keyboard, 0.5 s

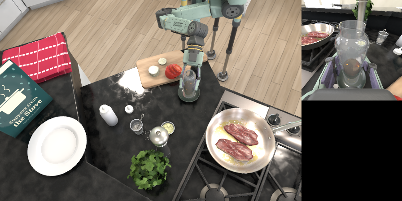R 60 964 533, -21 42 -88, -97 0 23, 53. Camera 1980, -10 90 43, 99 11 0

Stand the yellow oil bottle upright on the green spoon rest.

> a1 f1 z27
